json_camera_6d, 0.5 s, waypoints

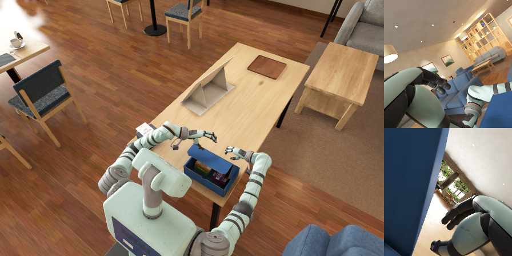R 210 154 1332, -44 29 85, -67 -74 -9, 30, tips 13 18 105, 18 60 105, 4 60 106. L 79 79 1127, 64 63 44, -77 53 37, 65, tips 13 -1 104, 17 -78 106, 3 -78 105. Base. Camera 1195, -1 -65 -76
{"right": {"position": [0.210, 0.154, 1.332], "rotation": [-0.595, 0.611, -0.522, -0.671, -0.735, -0.095], "gripper": 0.030, "thumb": [0.013, 0.018, 0.105], "index": [0.018, 0.060, 0.105], "middle": [0.004, 0.060, 0.106]}, "left": {"position": [0.079, 0.079, 1.127], "rotation": [-0.002, 0.571, -0.821, -0.765, 0.528, 0.368], "gripper": 0.065, "thumb": [0.013, -0.001, 0.104], "index": [0.017, -0.078, 0.106], "middle": [0.003, -0.078, 0.105]}, "base": [0.000, 0.000, 0.000]}

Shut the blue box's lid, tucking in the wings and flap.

{"right": {"position": [0.194, 0.183, 1.341], "rotation": [-0.595, 0.610, -0.523, -0.671, -0.736, -0.095], "gripper": 0.030, "thumb": [0.013, 0.018, 0.105], "index": [0.018, 0.060, 0.106], "middle": [0.004, 0.060, 0.106]}, "left": {"position": [0.088, 0.122, 1.128], "rotation": [-0.001, 0.572, -0.821, -0.765, 0.528, 0.369], "gripper": 0.064, "thumb": [0.013, 0.000, 0.104], "index": [0.017, -0.078, 0.106], "middle": [0.003, -0.078, 0.105]}, "base": [0.000, 0.000, 0.000]}
